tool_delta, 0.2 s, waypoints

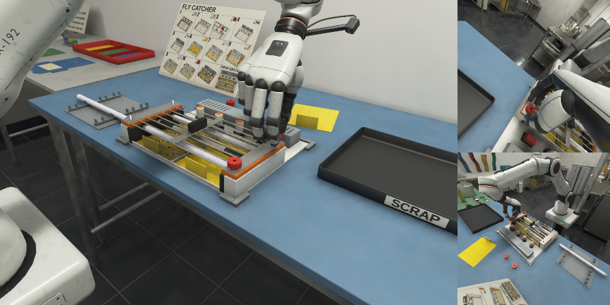R 103 292 593, 1 100 -2, -54 -1 -84, 35, tips 21 38 177, 33 94 178, 9 95 178, -14 57 94, -31 55 85. Base. Camera 380, 1 50 86, 100 -1 0

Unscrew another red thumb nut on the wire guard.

R500499504500497557499t500500500i500499499m500500500r500500500l500500500 B500500500
